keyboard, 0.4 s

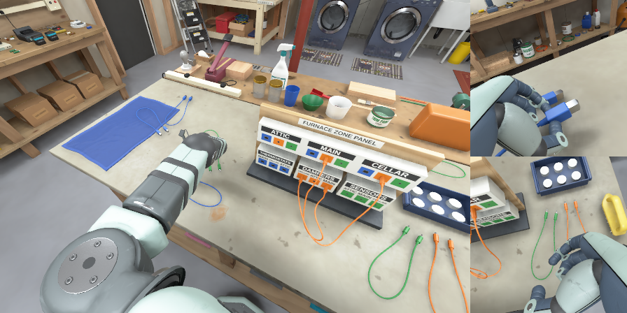R 499 333 91, -78 58 25, 63 72 29, 20, tips 13 17 91, 14 62 92, 5 37 62, -8 34 55. L -267 659 499, -52 82 26, 47 1 88, 3, tips 14 -27 91, 15 -48 92, 5 -37 53, -8 -36 48. Base. Head 32 49. Camera 680, 0 75 66, 100 0 0

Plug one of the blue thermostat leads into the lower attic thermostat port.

L> r6 w1 x3
